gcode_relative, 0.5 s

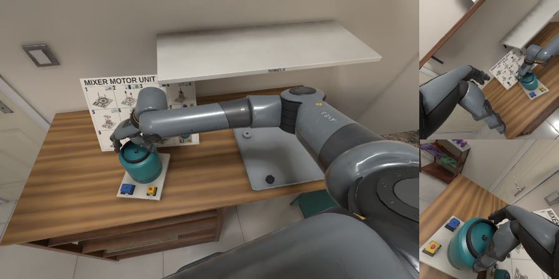R 536 92 1063, 1 0 -100, 44 90 0, 96, tips 17 -13 122, 29 106 124, 6 107 124, -13 40 65. L 391 327 1483, 0 1 -100, -94 35 0, 96, tips 17 13 122, 29 -106 123, 6 -107 125, -18 -107 121. Base. Head -20 54. Camera 120 -25 1591, 56 -20 -80, -34 -94 0

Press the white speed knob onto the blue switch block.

T1 G91 G1 X-0.8 Y-2.4 Z14.8 A0.0 B0.0 C0.0 S83.1
T1 M100 (thumb) -0.2 14.1 1.6
T1 M100 (index) -0.8 -9.7 0.9
T1 M100 (middle) 0.0 -9.6 0.1
T1 M100 (ring) 0.2 -0.1 1.6
